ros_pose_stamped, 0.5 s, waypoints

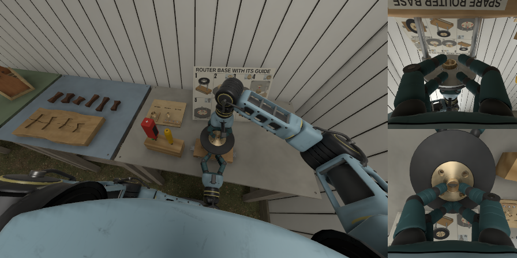R 430 -40 168, 0 0 -100, -10 100 0, 16, tips 19 -15 130, 19 17 131, -19 5 127, -19 -5 127. L 345 -37 106, 100 5 3, -5 100 1, 18, tips 19 17 130, 19 -17 130, -19 -16 130, -19 15 130. Base. Head 10 57. Camera 123 12 651, 53 10 -84, 17 -98 0
right_pose: {position: {x: 0.4304, y: -0.0396, z: 0.1683}, orientation: {x: 0.048, y: -0.999, z: 0.002, w: 0.001}}
right_gripper: {position: 0.0157}
right_thumb: {thumb_x: 0.0191, thumb_y: -0.0150, thumb_z: 0.1299}
right_index: {index_x: 0.0186, index_y: 0.0169, index_z: 0.1309}
right_middle: {middle_x: -0.0186, middle_y: 0.0055, middle_z: 0.1273}
right_ring: {ring_x: -0.0186, ring_y: -0.0053, ring_z: 0.1273}
left_pose: {position: {x: 0.3454, y: -0.0366, z: 0.1059}, orientation: {x: -0.014, y: 0.697, z: 0.019, w: 0.717}}
left_gripper: {position: 0.0175}
left_thumb: {thumb_x: 0.0188, thumb_y: 0.0170, thumb_z: 0.1298}
left_index: {index_x: 0.0186, index_y: -0.0167, index_z: 0.1296}
left_middle: {middle_x: -0.0186, middle_y: -0.0156, middle_z: 0.1298}
left_ring: {ring_x: -0.0186, ring_y: 0.0153, ring_z: 0.1298}
base: {forward: 0.0000, left: 0.0000, turn_left: 0.000}
head: {pan: 0.176, tilt: 0.996}

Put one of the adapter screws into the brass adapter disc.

right_pose: {position: {x: 0.4301, y: -0.0409, z: 0.1686}, orientation: {x: 0.021, y: -1.000, z: 0.001, w: 0.002}}
right_gripper: {position: 0.0007}
right_thumb: {thumb_x: 0.0192, thumb_y: 0.0003, thumb_z: 0.1231}
right_index: {index_x: 0.0176, index_y: -0.0081, index_z: 0.1189}
right_middle: {middle_x: -0.0186, middle_y: -0.0089, middle_z: 0.1193}
right_ring: {ring_x: -0.0186, ring_y: 0.0095, ring_z: 0.1193}
left_pose: {position: {x: 0.2367, y: 0.0190, z: 0.0955}, orientation: {x: 0.175, y: 0.705, z: -0.055, w: 0.685}}
left_gripper: {position: 0.0112}
left_thumb: {thumb_x: 0.0188, thumb_y: 0.0157, thumb_z: 0.1307}
left_index: {index_x: 0.0186, index_y: -0.0149, index_z: 0.1302}
left_middle: {middle_x: -0.0186, middle_y: -0.0141, middle_z: 0.1303}
left_ring: {ring_x: -0.0186, ring_y: 0.0138, ring_z: 0.1303}
head: {pan: 0.174, tilt: 0.995}
